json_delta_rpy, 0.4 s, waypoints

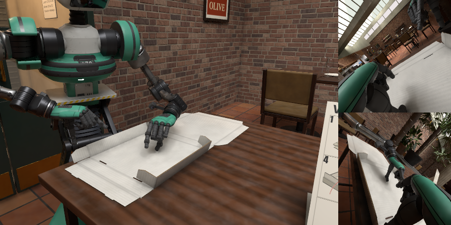R 366 -80 870, 16 39 -91, 32 85 42, 71, tips 15 -13 123, 15 102 125, 6 44 74, -10 40 66, -21 39 59. L 472 101 815, 28 -45 -85, -44 72 -53, 45, tips 15 -7 121, 15 -90 126, 6 -44 74, -10 -40 66, -21 -39 59. Base. Camera 1142 -277 1182, -79 53 -30, 56 83 0

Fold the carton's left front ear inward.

{"right": {"position": {"x": 36.8, "y": 15.6, "z": -28.6}, "rotation": {"roll": -0.1, "pitch": 0.2, "yaw": 0.0}, "grip": 0.74, "thumb": {"thumb_x": -0.1, "thumb_y": 0.0, "thumb_z": 0.0}, "index": {"index_x": 0.0, "index_y": 3.1, "index_z": -1.2}, "middle": {"middle_x": 0.0, "middle_y": 0.0, "middle_z": 0.1}, "ring": {"ring_x": 0.0, "ring_y": -0.1, "ring_z": 0.0}, "little": {"little_x": 0.1, "little_y": -0.1, "little_z": 0.5}}, "left": {"position": {"x": -0.2, "y": -3.4, "z": -13.3}, "rotation": {"roll": -1.0, "pitch": -0.1, "yaw": -0.1}, "grip": 0.62, "thumb": {"thumb_x": 1.6, "thumb_y": 14.2, "thumb_z": -0.1}, "index": {"index_x": 0.0, "index_y": -0.2, "index_z": 0.0}, "middle": {"middle_x": 0.0, "middle_y": 0.0, "middle_z": -0.5}, "ring": {"ring_x": -0.3, "ring_y": 0.0, "ring_z": 0.0}, "little": {"little_x": -0.5, "little_y": 0.2, "little_z": -0.1}}}
